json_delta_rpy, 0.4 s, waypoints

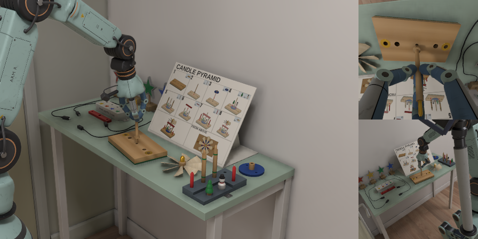R 478 50 122, 25 2 -97, 56 81 16, 5, tips 0 -11 146, 10 5 147, -8 5 147. Base. Camera -440 -1146 724, 63 68 -38, 74 -67 2

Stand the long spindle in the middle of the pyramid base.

{"arm": {"position": {"x": 0.6, "y": 1.0, "z": -2.9}, "rotation": {"roll": 0.0, "pitch": 0.5, "yaw": 0.0}, "grip": 0.00, "thumb": {"thumb_x": 1.0, "thumb_y": 9.5, "thumb_z": -4.7}, "index": {"index_x": -9.7, "index_y": -10.3, "index_z": -6.5}, "middle": {"middle_x": 8.1, "middle_y": -5.4, "middle_z": -4.5}}}
